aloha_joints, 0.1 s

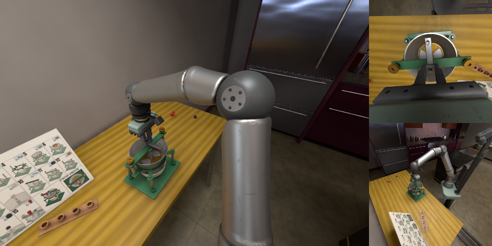R joints 22 28 54 97 -25 68 -7, 518 154 226, 0 -1 -100, -72 70 -1, 21. Torso joints 539. Base. Camera 15 127 702, 75 -21 -62, -26 -96 0
[0.387, 0.488, 0.941, 1.692, -0.430, 1.180, -0.131, 0.19, 0.539, 0.000, 0.000, 0.000]

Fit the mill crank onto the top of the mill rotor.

[0.384, 0.491, 0.938, 1.695, -0.432, 1.175, -0.128, 0.00, 0.539, 0.000, 0.000, 0.000]
